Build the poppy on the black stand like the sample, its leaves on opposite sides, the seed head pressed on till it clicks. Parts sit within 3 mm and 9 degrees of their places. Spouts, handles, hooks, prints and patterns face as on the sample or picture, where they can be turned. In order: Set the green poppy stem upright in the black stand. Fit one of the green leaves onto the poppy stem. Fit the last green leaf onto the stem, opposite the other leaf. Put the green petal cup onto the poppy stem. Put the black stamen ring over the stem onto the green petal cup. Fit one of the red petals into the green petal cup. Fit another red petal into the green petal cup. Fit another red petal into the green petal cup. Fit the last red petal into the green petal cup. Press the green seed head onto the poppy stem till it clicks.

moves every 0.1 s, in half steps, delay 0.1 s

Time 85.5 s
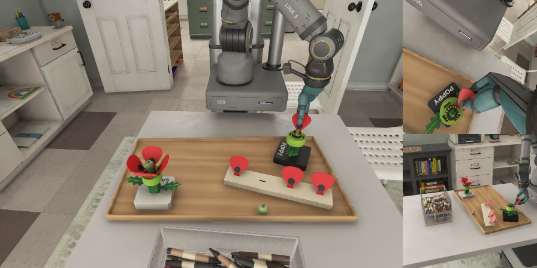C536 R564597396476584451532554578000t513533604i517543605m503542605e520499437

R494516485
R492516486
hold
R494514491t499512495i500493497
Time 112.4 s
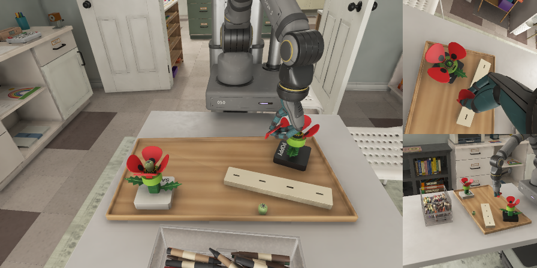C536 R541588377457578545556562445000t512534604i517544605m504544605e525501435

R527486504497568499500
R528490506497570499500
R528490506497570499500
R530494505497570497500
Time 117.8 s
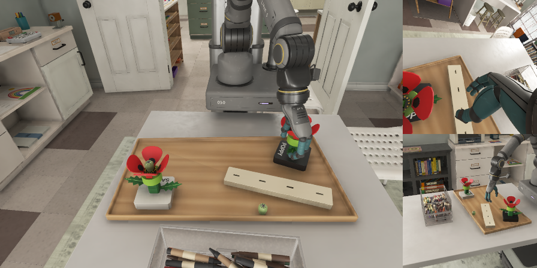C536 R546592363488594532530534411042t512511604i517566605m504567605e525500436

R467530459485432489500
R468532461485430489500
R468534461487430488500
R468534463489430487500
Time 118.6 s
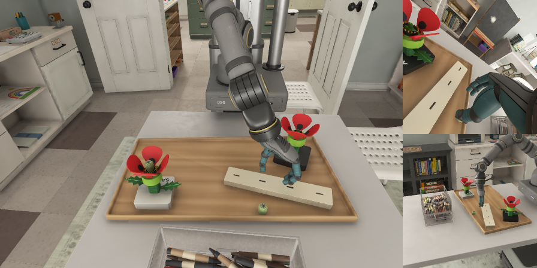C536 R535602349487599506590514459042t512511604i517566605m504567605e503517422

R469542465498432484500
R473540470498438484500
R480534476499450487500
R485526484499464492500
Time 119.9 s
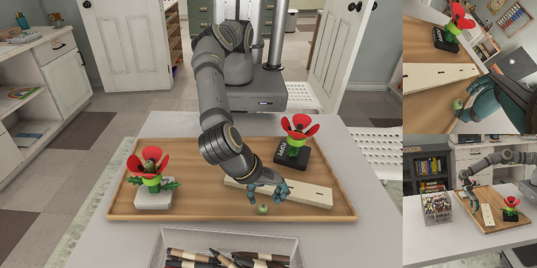C536 R529613341500600500599500513039t513513604i517565605m504565605e502546409

R499536498t500504500i500496500m500495500
R500530500t500504500i500496500m500495500
Rt500504500i500496500m500495500
R498510501t500504500i500496500m500495500
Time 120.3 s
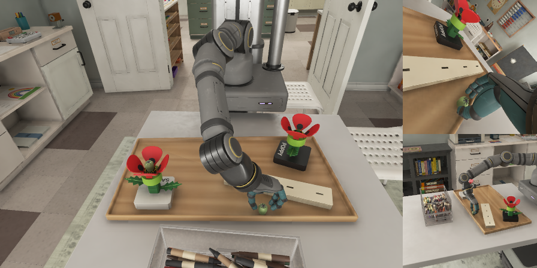C536 R529619341500600500599500513028t513518604i517559605m504559605e503549409

Rt500504500i500496500m500495500
Rt500504500i500496500m500495500
Rt500504500i500496500m500495500
Rt500504500i500496500m500495500
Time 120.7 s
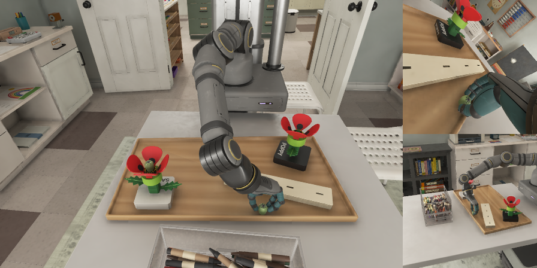C536 R529620341500600500599500513019t513523605i517555605m504553605e503550409

Rt500499500i500496500m500501500
Rt500503499i500499500m500499499
Rt500509498i500497499m500498499
Rt501512497i500496498m500496499
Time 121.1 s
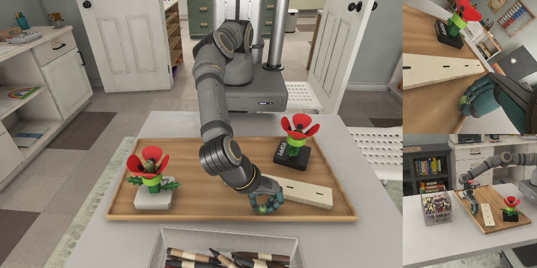C536 R529620341500600500599500513017t513522605i517552605m503552605e503550409

hold
Ri500494498m500495498
hold
hold
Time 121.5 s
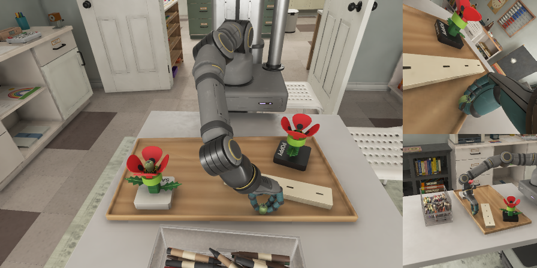C536 R529620341500600500599500513014t513525604i518553605m503551606e503550409

R501494504t500509498
R506484509500498500500
R518464523500496500500
R531448540500492500500
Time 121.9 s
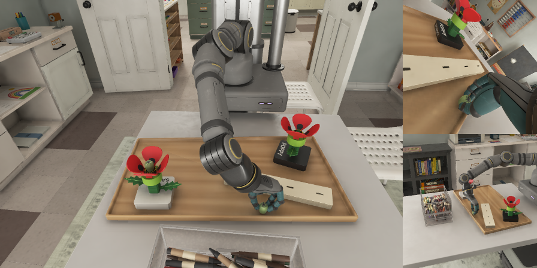C536 R529618341500600500599500513014t514525605i518552605m503551605e502549409

R542432557500490500500
R547422570500488500500
R552416576502486499500t500511496
R550414579503486501500t500513496i499493498m501495498
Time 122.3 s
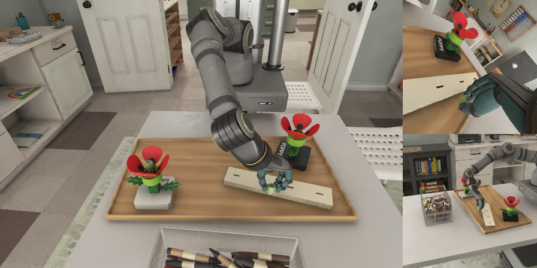C536 R535608349500600499598500518014t513525605i518552605m503551605e499535414

R550412577503486501500t500514496i499492498
R549412580502486499500t500513496m501494498
R549416582502486499500m500494498
R551426585502486499500
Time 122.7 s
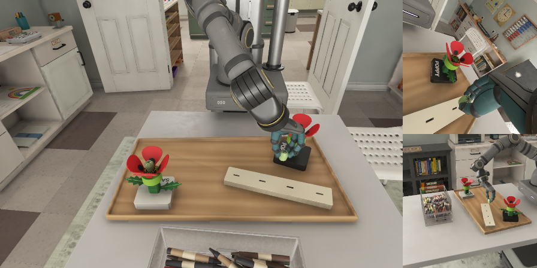C536 R544593362499600500597501526014t513525604i518552605m504551605e499519423

R554446588503486501500e512440558
R555470590502484499500
R555506586502486499500
R550536573500486500500
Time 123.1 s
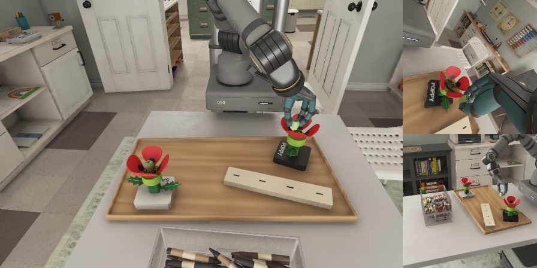C536 R553582377499600500594501534013t513525604i517552605m503551605e501508432

R538550552500490500500t500511497i500493498m501495498
R525546531500492500500t499509498i500495498m501496498
R512530515
R505516507
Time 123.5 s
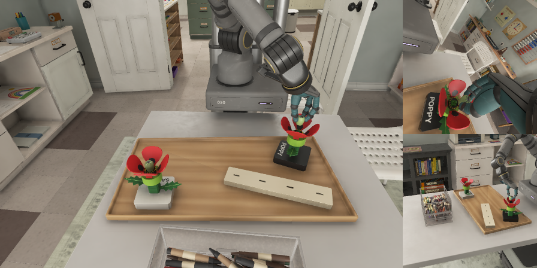C536 R560588388498600500592501540014t513525604i518552605m504551605e502506434

Rt500510497
hold
hold
hold
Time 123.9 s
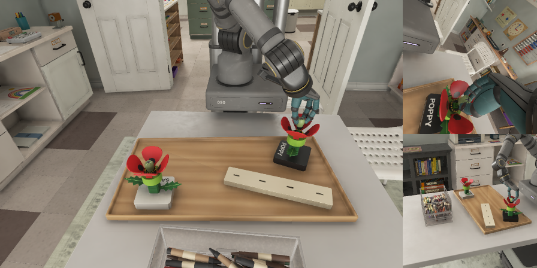C536 R561590389499600500591501541014t513525605i518552605m504551605e502507433

hold
R499506498
R499508498500498500500
R499512498497496499500
R499514498
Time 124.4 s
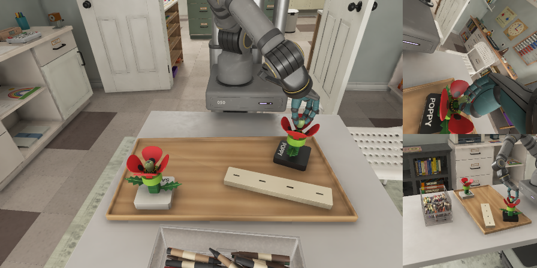C536 R561591388499600500591501541014t513525604i518552605m504551605e502507433

R499518498
R497518499500498500500
R497518499
R496516501499498498500
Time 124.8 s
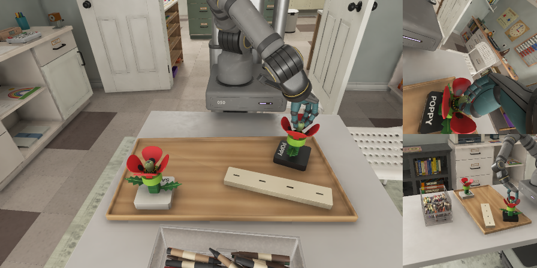C536 R561593388499600499590501543014t513525604i518552605m504551605e501508432

R496516501499500496500
R496516501t501510497m500495498
R496518501
R498518501
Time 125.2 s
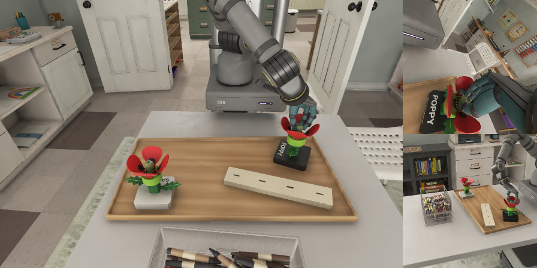C536 R560595388501600498590500543014t513525604i518552605m504551605e500510431

R498518501t501511497i499494498
R497516499t502512497i499493498m500495498
R497516499t502514496
R497514499500500500500
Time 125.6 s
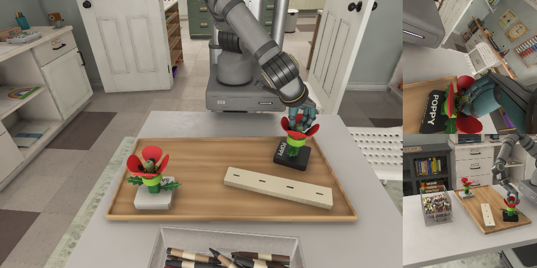C536 R560596388501600498590500543013t513525604i517551605m503550604e500510430

hold
hold
R497508499t501510497i500495498m500496499
R497502499t500503500i500498500m500499500
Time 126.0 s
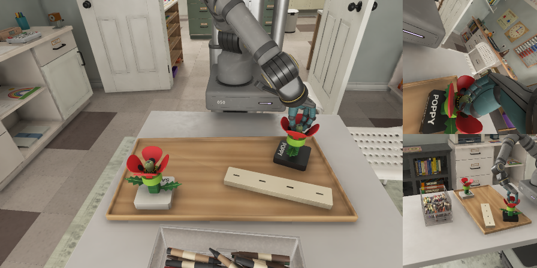C536 R560596388501600498590500543013t514525604i517552605m503550604e500510430

Rt500499500i500501500m500501500
R500502500t500499500i500501500m500501500
R500496500t500498500i500502500m500502500
R500482500t500498500i500503500m500503500
R498458501t500494500i500506500m500508500
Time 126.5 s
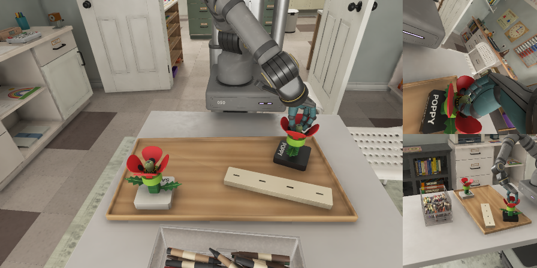C536 R560596388501600498590500543017t514523604i518553605m503552605e500510431

R498434501i500506500m500508500
R498414501t499497500
R498408501
R500420500i500501500
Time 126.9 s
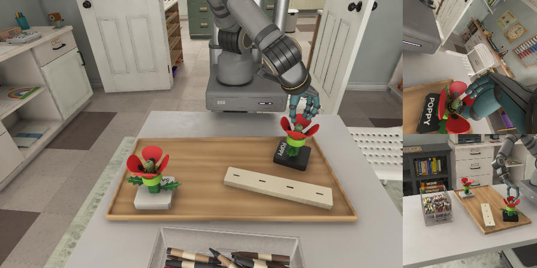C536 R560586388501600498590500543029t513518604i518559605m503560605e501506435

R500442500
R499470498
hold
hold
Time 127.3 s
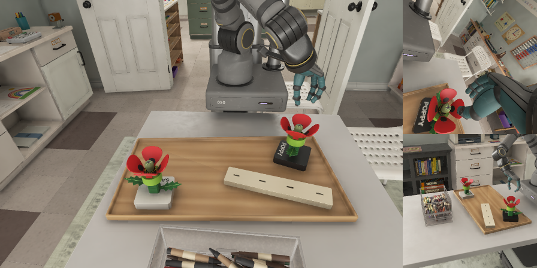C536 R560574388501600498590500543030t513518604i518560605m503561605e503502440

hold
hold
hold
hold
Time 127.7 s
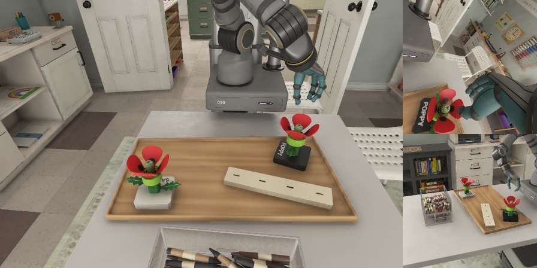C536 R560574388501600498590500543030t513518604i518560605m503561605e503502440

hold
hold
hold
hold
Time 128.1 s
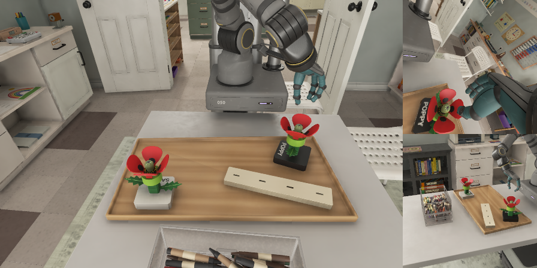C536 R560574388501600498590500543030t513518604i518560605m503561605e503502440

done
